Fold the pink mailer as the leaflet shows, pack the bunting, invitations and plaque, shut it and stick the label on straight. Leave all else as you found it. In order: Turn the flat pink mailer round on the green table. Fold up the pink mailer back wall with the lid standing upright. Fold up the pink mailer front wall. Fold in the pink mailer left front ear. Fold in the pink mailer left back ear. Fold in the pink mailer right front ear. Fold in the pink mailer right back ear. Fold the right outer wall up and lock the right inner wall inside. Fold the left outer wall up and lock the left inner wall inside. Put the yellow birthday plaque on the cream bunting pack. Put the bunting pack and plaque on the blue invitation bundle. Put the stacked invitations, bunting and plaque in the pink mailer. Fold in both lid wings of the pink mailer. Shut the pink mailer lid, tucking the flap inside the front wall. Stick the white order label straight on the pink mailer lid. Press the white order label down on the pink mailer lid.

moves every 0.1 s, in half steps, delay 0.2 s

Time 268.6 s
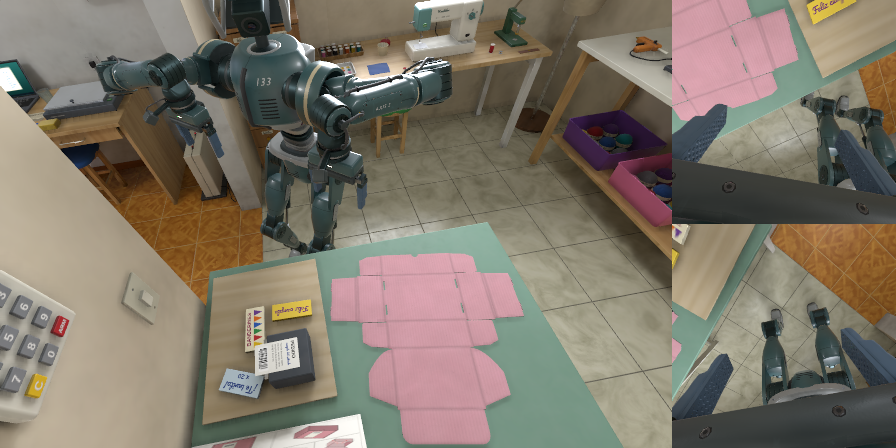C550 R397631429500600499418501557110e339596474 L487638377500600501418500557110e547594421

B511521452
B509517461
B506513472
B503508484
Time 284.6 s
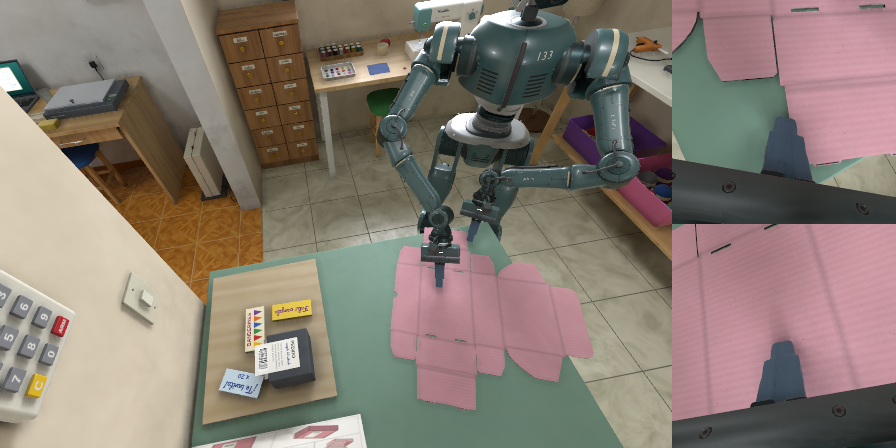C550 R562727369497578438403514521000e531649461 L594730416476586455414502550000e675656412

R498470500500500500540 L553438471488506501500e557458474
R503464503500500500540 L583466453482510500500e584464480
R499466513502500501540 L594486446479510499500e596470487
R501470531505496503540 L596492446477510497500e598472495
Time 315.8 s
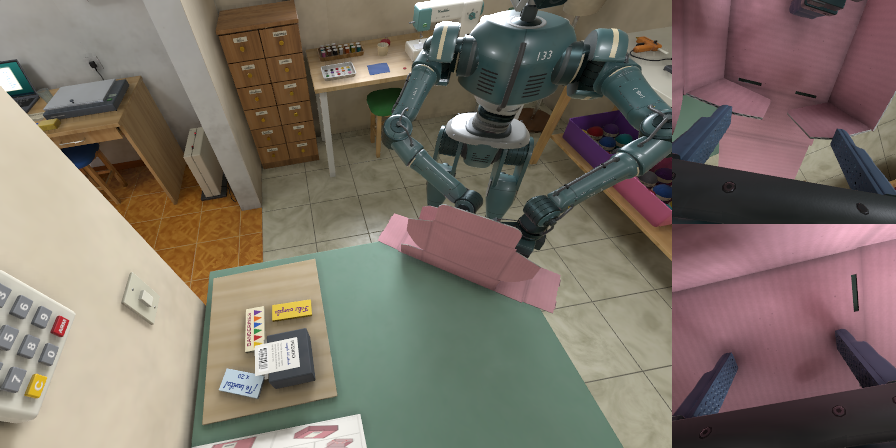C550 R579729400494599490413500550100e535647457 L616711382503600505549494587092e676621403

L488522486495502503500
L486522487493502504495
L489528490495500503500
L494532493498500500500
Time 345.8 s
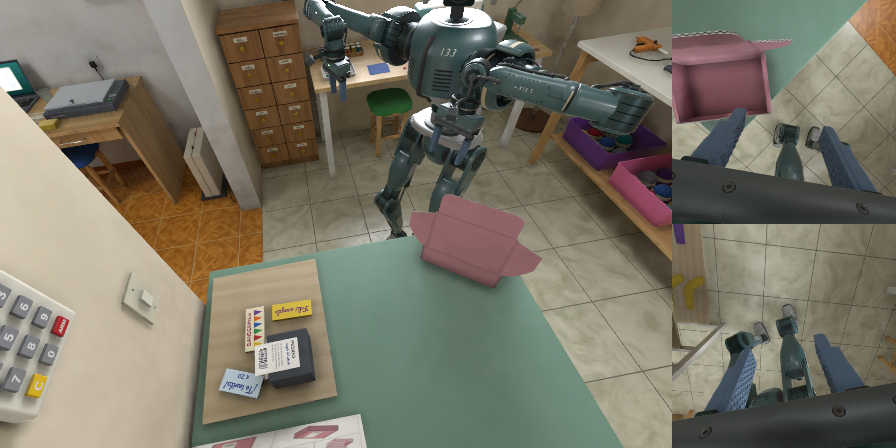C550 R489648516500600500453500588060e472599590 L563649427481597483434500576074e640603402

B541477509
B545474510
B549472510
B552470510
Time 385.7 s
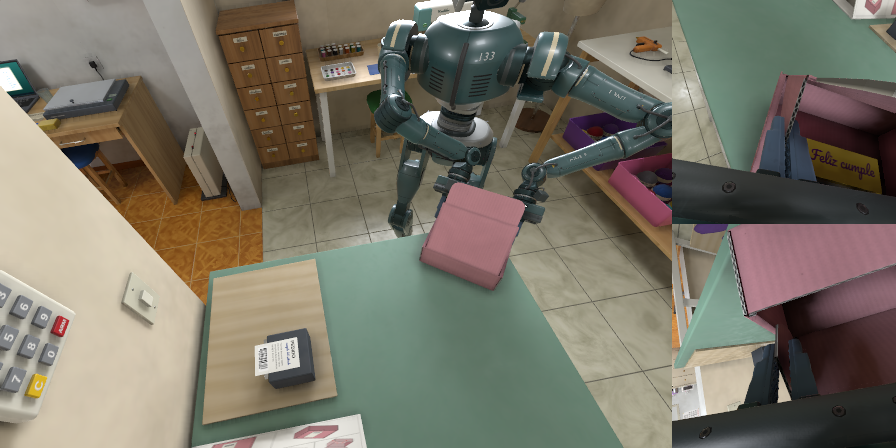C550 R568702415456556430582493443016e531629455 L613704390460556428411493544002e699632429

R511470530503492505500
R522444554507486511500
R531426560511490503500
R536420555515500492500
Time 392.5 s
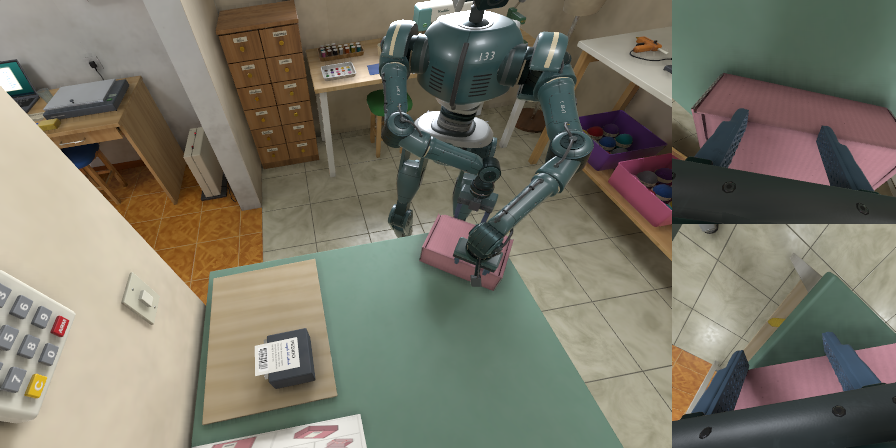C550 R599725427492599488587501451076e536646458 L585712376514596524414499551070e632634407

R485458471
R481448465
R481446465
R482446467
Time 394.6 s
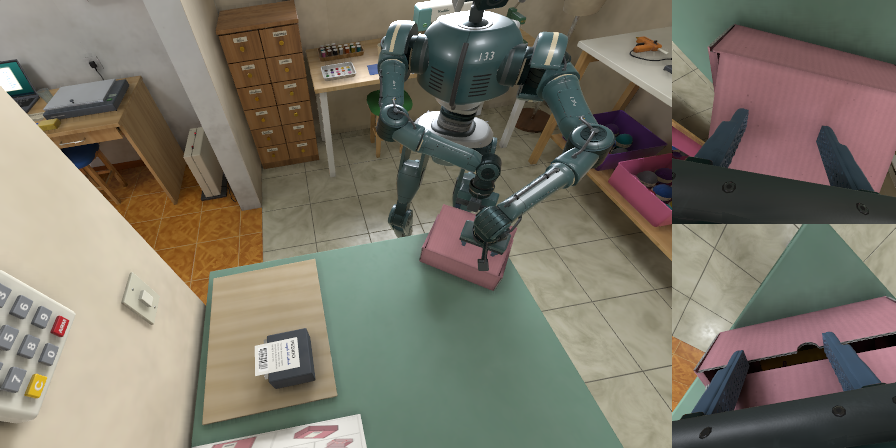C550 R592710415493599488587500451076e531638456 L591701388519592534413500550070e645629405

L510532514
R498508500 L506532509
R499484521 L505526503
R497458546 L502524501
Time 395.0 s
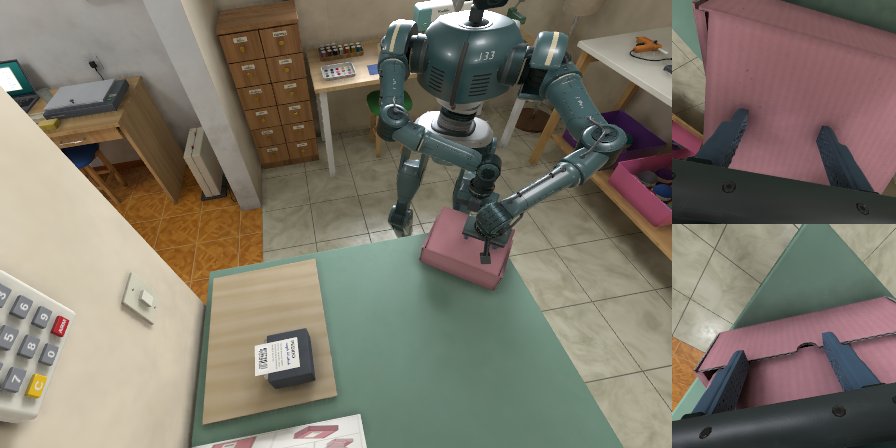C550 R592710415493599488587500451075e531638456 L594704393520592535413500549070e647630406

R491442566 L502522501
R488446571 L502522501
R492468545 L502524500
R496488517 L500524500
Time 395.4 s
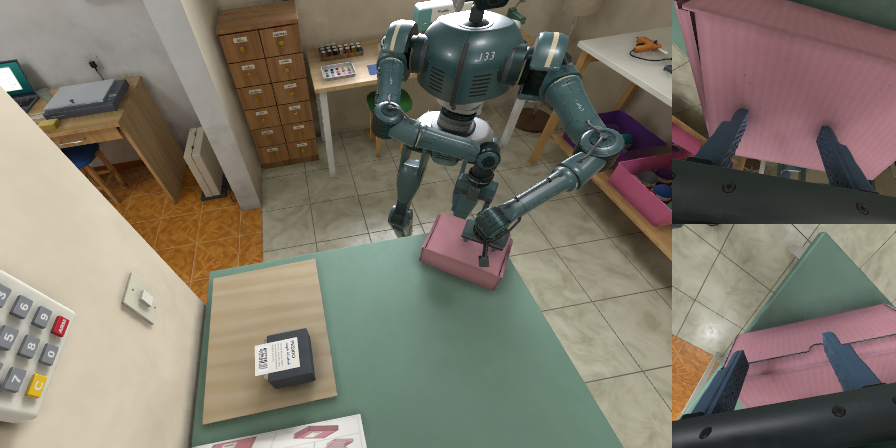C550 R591702425493599487587500451076e524633456 L595709394520591536413500549070e647633406

L500516500
hold
hold
hold
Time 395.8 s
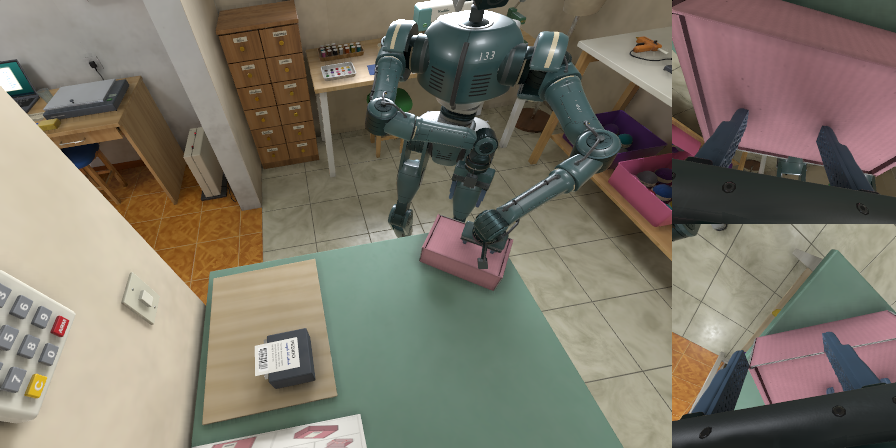C550 R590699429493599488587500451076e523632457 L595711394520591536413500549070e646634406

hold
R501502498
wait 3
R462472505502510500534 L502468501
R427444514503520497500 L505426505498498500540
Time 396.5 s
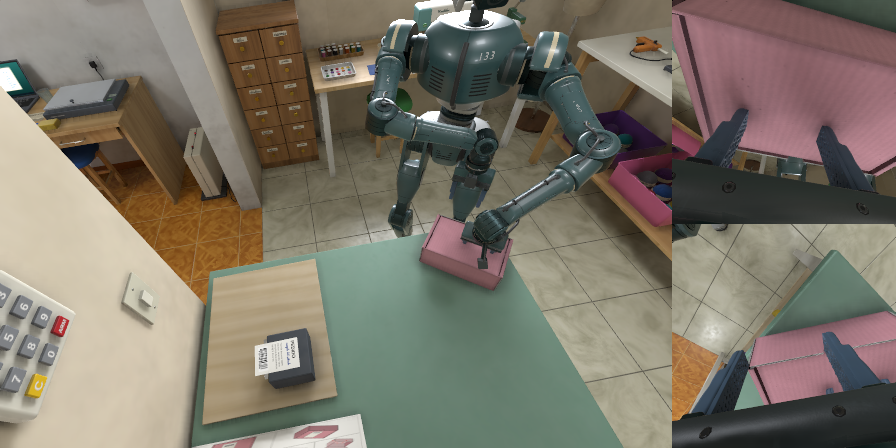C550 R590699429493599488587500451076e523632457 L595711394520591536413500549070e646634406

R410428518503526495500 L510398514492492502500e549442496
R413430521503524495500 L522404530488488503500e562442501
R414430519505524497500 L535412541484482504500
R414430519505524497500 L540420548483478504500
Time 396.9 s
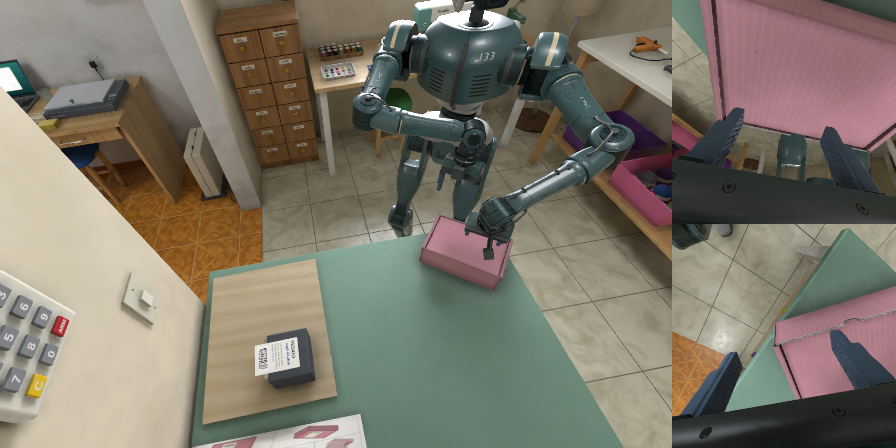C550 R576688432494599490579498439099e506626462 L596696396518593533411501546087e656624406

R412428519505526497500 L541420550483476504500
R413430521505524497500 L539420552481476505500
R412430519505524497500 L539420552481474505500
R414432519505524497500 L541422552481474507500
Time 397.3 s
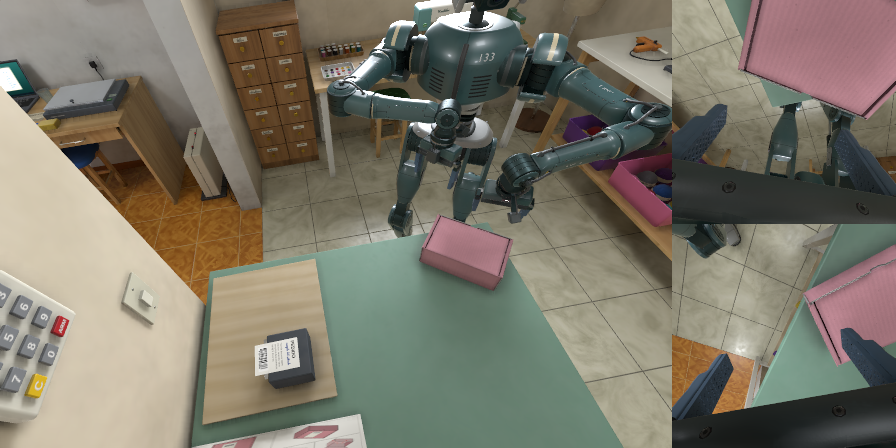C550 R558673436496600494567498426110e490619472 L604679406510597523405503531110e674616411

R414432519505524497500 L543422549483476506500
R414432519504524499500 L541422550483476504500e559468539
R414430517503524497500 L541420550481476505500
R420434517503524497500 L538424546483478504500
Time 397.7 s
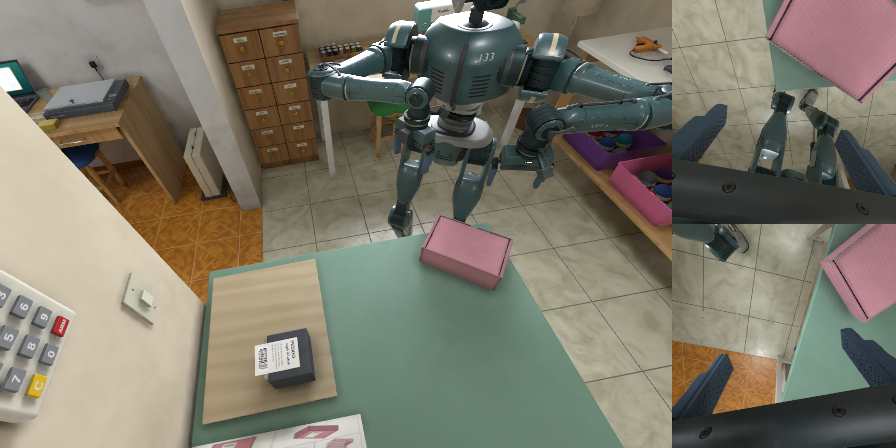C550 R540659440499600498554499416110e478613485 L613662416503599510401502514110e687610419

R449460510 L526452531490484502500
R482486502502506500500
L501500498
hold
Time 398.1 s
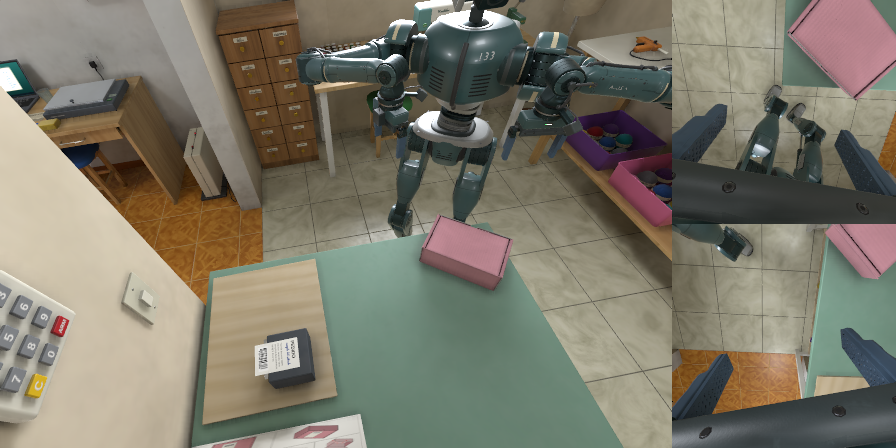C550 R526648444500600499542499409110e473610494 L619649424500600500400500500110e694607424

B501499499
R500500502 B503497495
B508492486
B515485475
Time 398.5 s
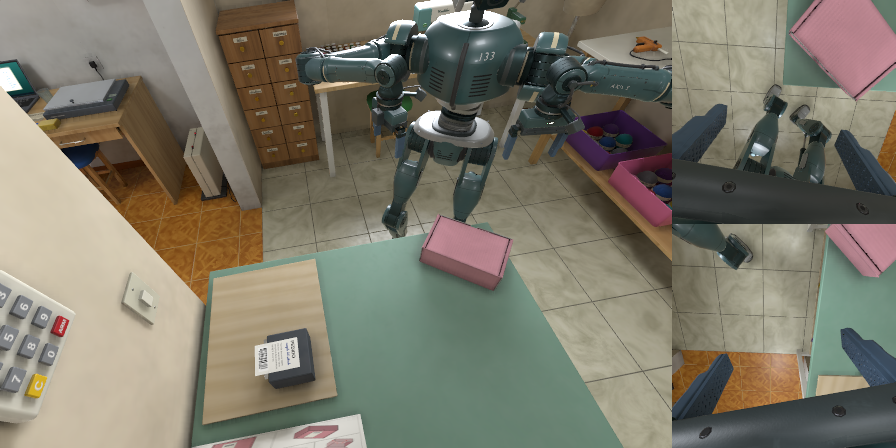C550 R526648443500600500541500409110e473610494 L619649424500600500400500500110e693607424

R496502499 B521479465
B526474457
B529469450
B532465443
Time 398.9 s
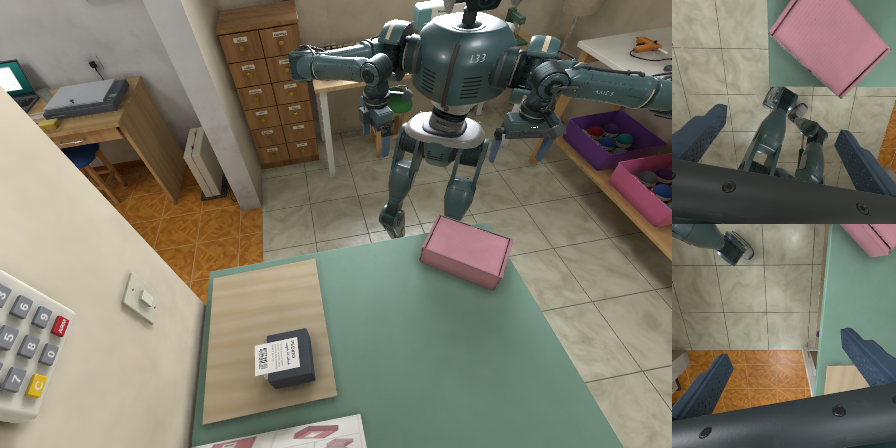C550 R515647446500600500536500407110e464610499 L606649420500600500400500507110e680607415

B535463439
B536461436
B537461436
B536461437
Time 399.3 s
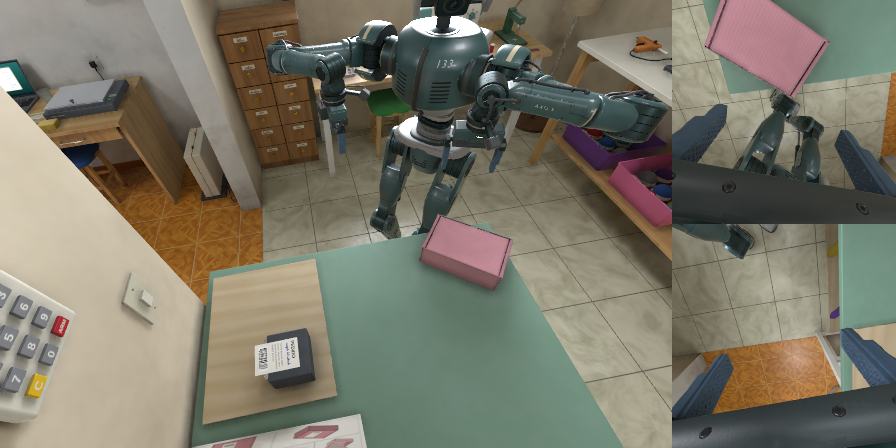C550 R485648454500600500520500402110e445610515 L572649414500600500403500523110e644607398

B534464441
B531467445
B528471451
B523475459
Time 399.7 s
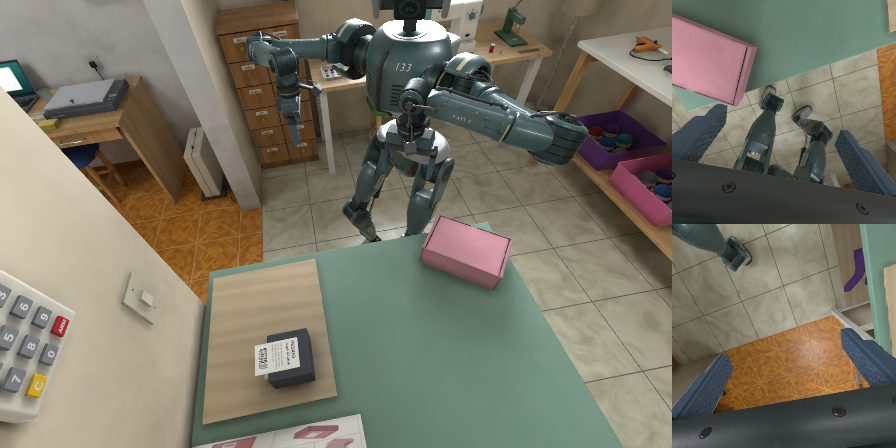C550 R451648472500600500500500400110e422610542 L527650415500600500409500542110e590607384

B518481469
B513487478
B507494489
hold
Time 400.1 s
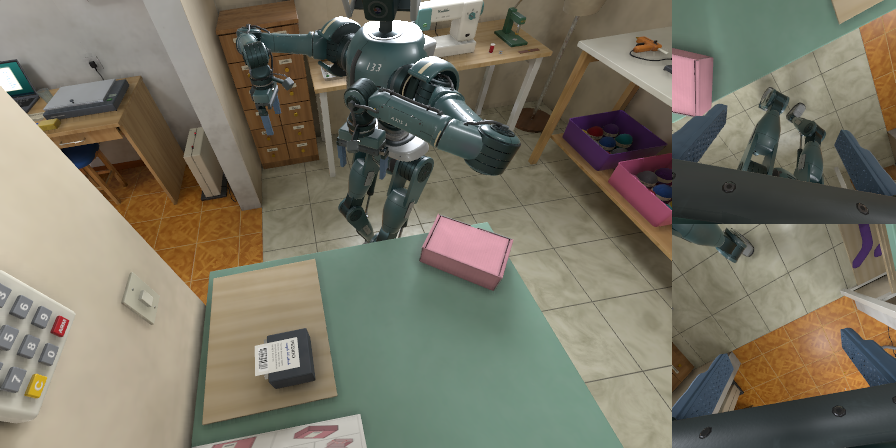C550 R435648484500600500490500401110e415610554 L505649419501600500414500551110e569607382

hold
hold
hold
hold
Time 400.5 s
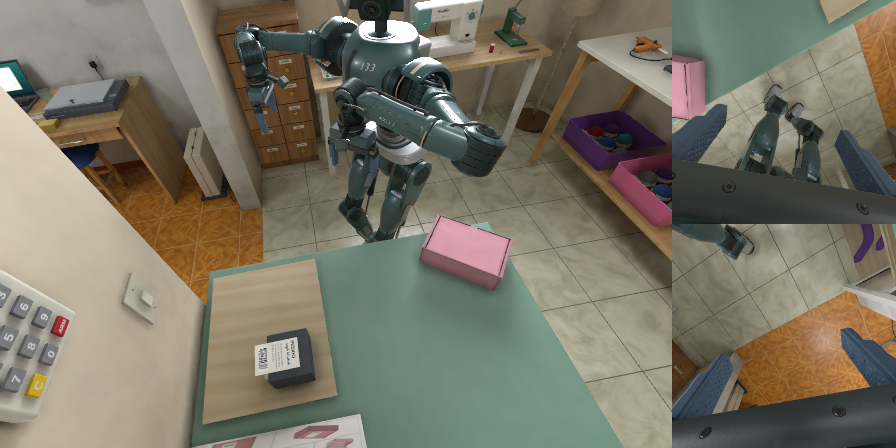C550 R433648486500600500488500401110e413610556 L501649420500600500415500553110e565607381

hold
hold
hold
B504497503
B511493508
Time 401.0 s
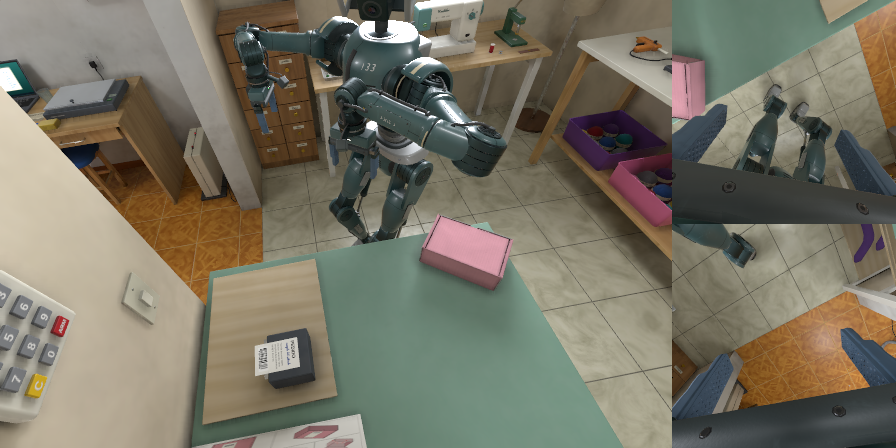C550 R433648486500600500488500401110e413610556 L501649420500600500415500553110e565607381

B520488514
B528484519
B535480524
B542476529
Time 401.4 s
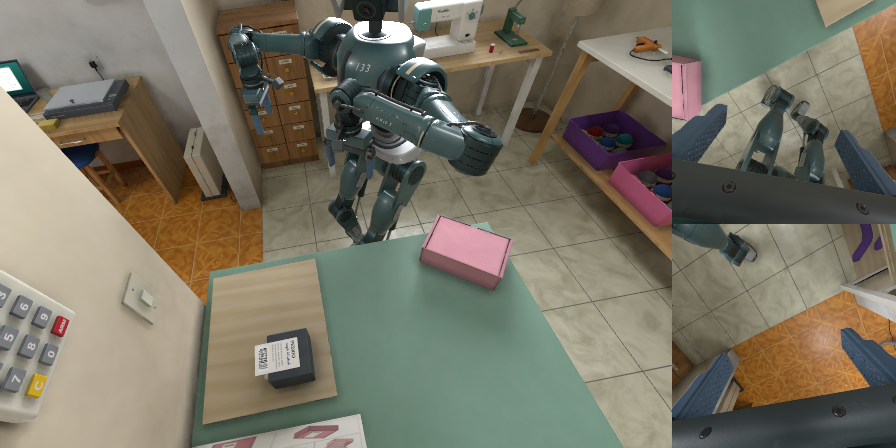C550 R425648482500600500491500400110e404610552 L496649419500600500413500550110e561607382

B547473533
B552471536
B556468539
B560466541
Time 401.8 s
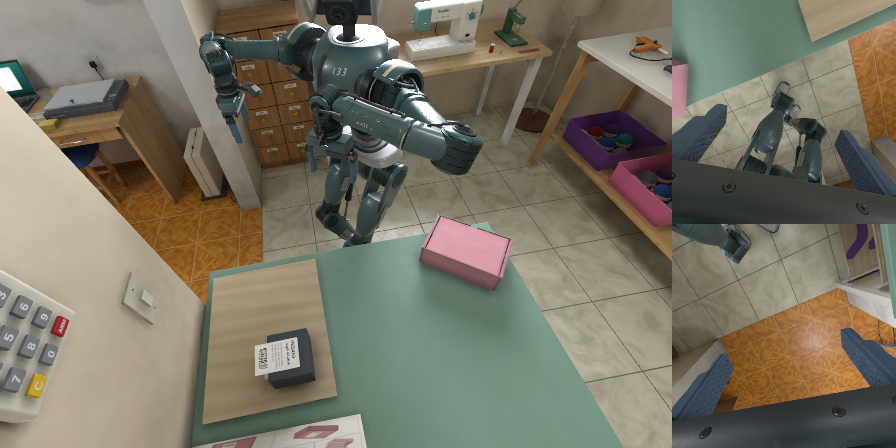C550 R406648470500600500501500400110e378610538 L483649414500600500409500541110e551607384

B561466542
B563466543
B564465544
B562465543
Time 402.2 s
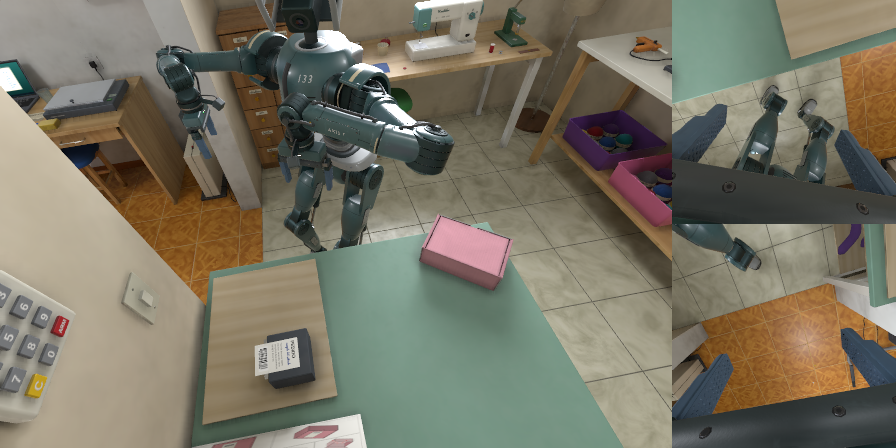C550 R383648452500600500513500401110e347610516 L466649406500600500405500530110e537607384

B560466542
B556468539
B553470537
B548473534
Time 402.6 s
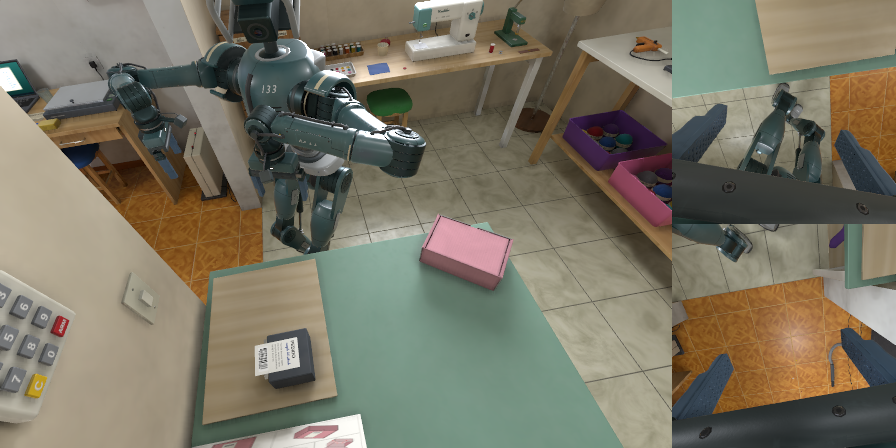C550 R362648432500600500525500403110e319610491 L450649396500600500402500518110e524607383

B543476530
B536479525
B529483520
B520488514
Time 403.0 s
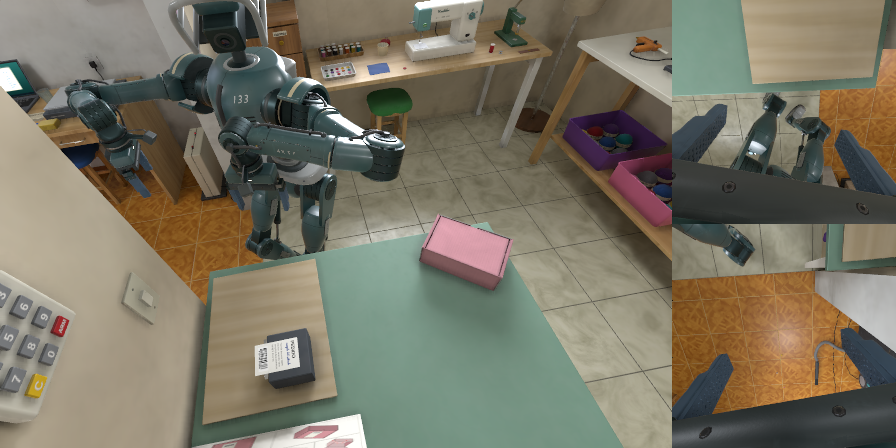C550 R349648415500600500533500406110e301610470 L440650387500600500400500509110e514607381

B512492509
B505497504
hold
hold
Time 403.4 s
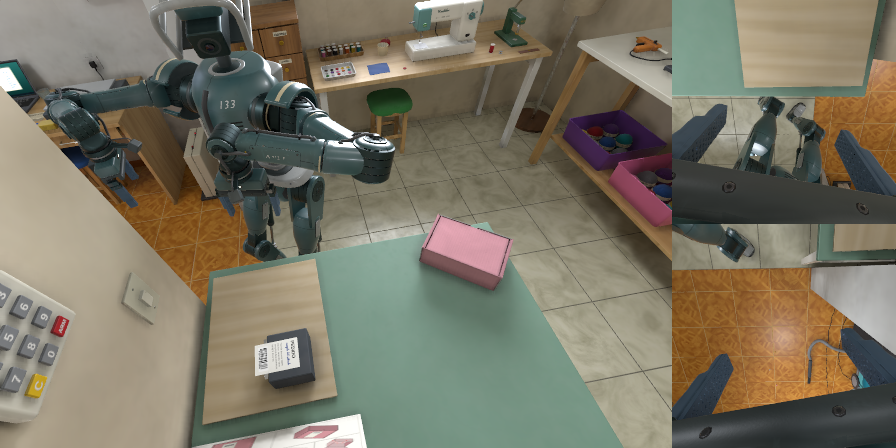C550 R345648409500600500536500407110e295610463 L437649384500600500400500506110e511607380

hold
hold
hold
hold
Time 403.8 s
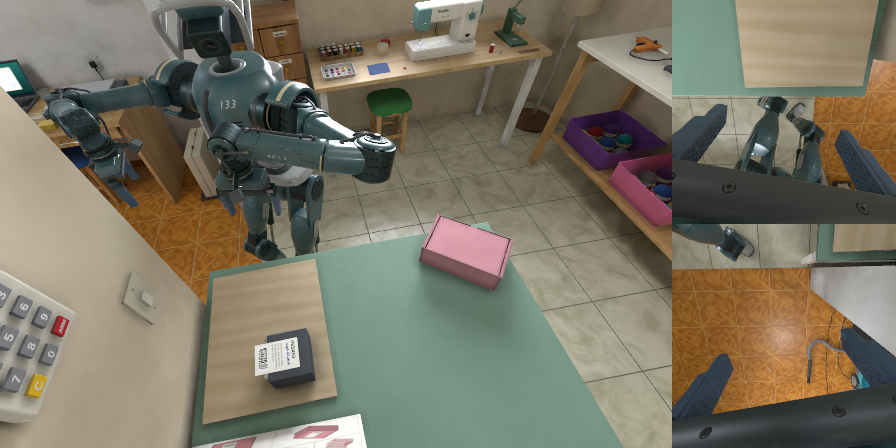C550 R345648410500600500536500407110e295610463 L437649384500600500400500506110e511607380

hold
L510524467491500490460
L523548433484500477460
L525560416481500472460
L522558414479500472460
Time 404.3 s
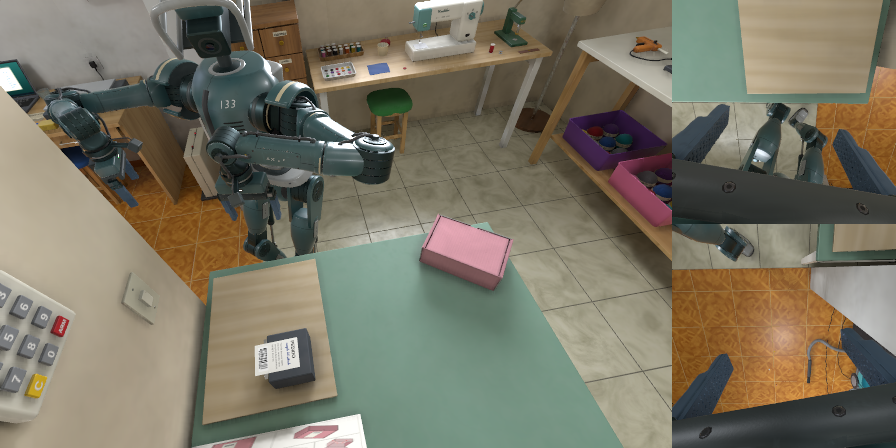C550 R345648410500600500536500407110e295610463 L439654378508600495400508506097e510608379

L518558413479500472460
L514558414479502472467
L508560414477502473500
L502560415477500475500e446512472
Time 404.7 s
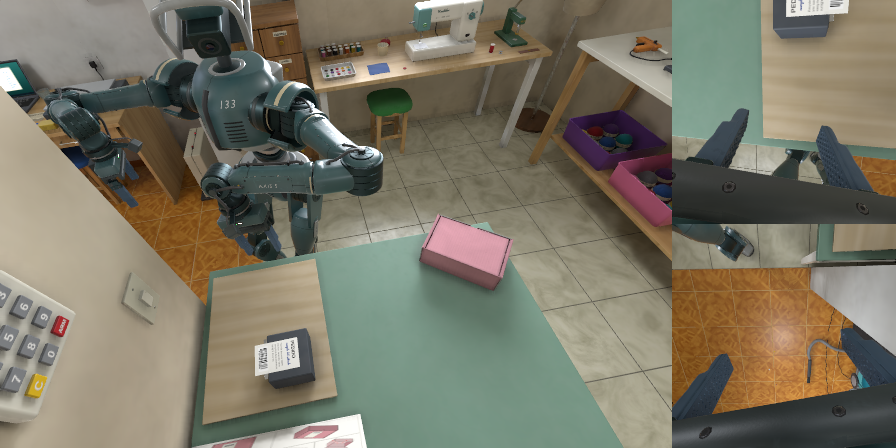C550 R345648410500600500536500407110e295610463 L443665363524595483403525504065e506611376

L496558417479500474500e441510471
L492558417479502472500e433512471
L484558419479502474500
L481558420479500474500
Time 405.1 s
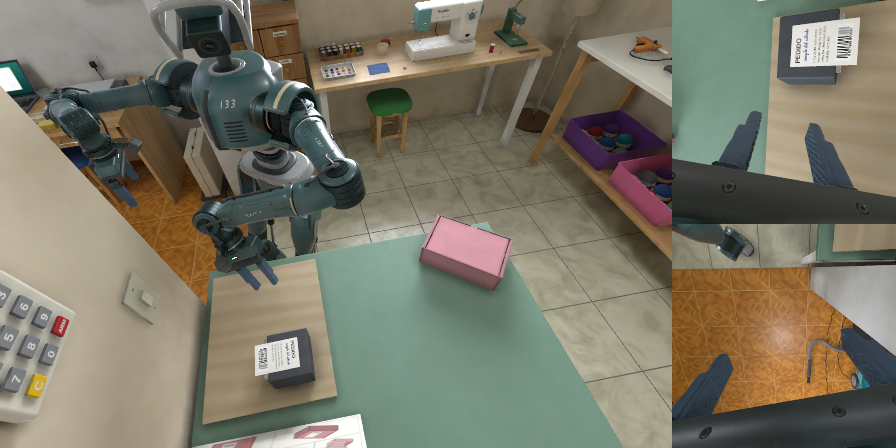C550 R345648410500600500536500407110e295610463 L443680343544584467411546499046e491614369

L475558422479500474500
L469560425480502476500
L465560426480502476500
L465554434482502478500
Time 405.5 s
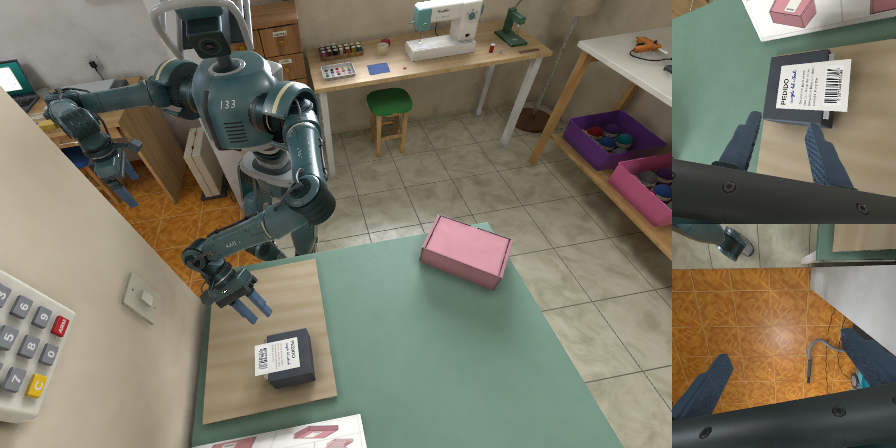C550 R345648410500600500536500407110e295610463 L438692327558569457421561492046e473621365

L478534460488502486500
L490512484
hold
hold
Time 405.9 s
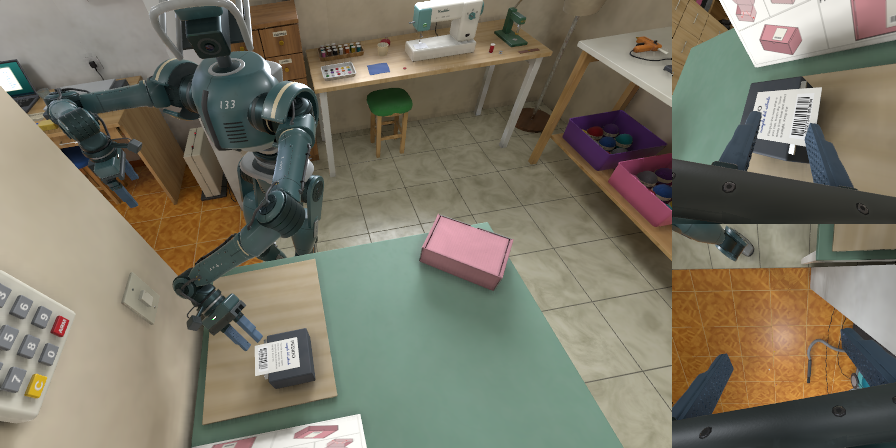C550 R345648409500600500536500407110e295610463 L434700318565558451428568487046e460628365

L497520495e486504501
L495540487
L494550485
L496546484500502500500
